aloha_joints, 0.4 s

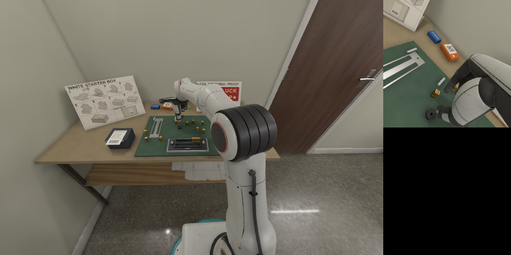R joints -17 20 85 -14 42 -7, 733 214 89, 2 0 -100, 97 24 2, 18, tips 21 39 176, 21 95 178, 9 62 105, -14 57 94, -31 56 84. Torso joints 313. Base. Head -3 40. Camera 27 153 590, 77 -3 -64, -4 -100 0
[-0.289, 0.356, 1.487, -0.247, 0.735, -0.116, 0.13, 0.021, 0.039, 0.176, 0.021, 0.095, 0.178, 0.009, 0.062, 0.105, -0.014, 0.057, 0.094, -0.031, 0.056, 0.084, 0.313, 0.000, 0.000, 0.000, -0.044, 0.697]

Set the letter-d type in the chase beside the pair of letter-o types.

[-0.280, 0.417, 1.440, -0.165, 0.702, -0.199, 0.13, 0.021, 0.039, 0.176, 0.021, 0.094, 0.178, 0.009, 0.062, 0.106, -0.014, 0.057, 0.093, -0.031, 0.056, 0.084, 0.313, 0.000, 0.000, 0.000, -0.044, 0.697]
